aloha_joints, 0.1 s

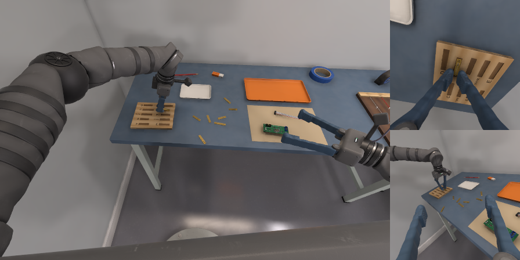R joints -45 46 35 127 137 -48 129, 393 -332 187, 69 70 -18, 69 -71 -14, 124. L joints 87 4 -116 51 -115 94 -73, 651 102 29, 2 26 -96, -100 6 0, 8. Camera 93 -6 617, 58 -5 -81, -8 -100 0
[1.524, 0.068, -2.018, 0.898, -2.012, 1.647, -1.275, 0.07, -0.785, 0.804, 0.618, 2.216, 2.398, -0.843, 2.256, 1.00]

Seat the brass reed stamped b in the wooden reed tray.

[1.520, 0.063, -2.018, 0.892, -2.013, 1.647, -1.271, 0.06, -0.785, 0.804, 0.618, 2.215, 2.398, -0.843, 2.256, 1.00]
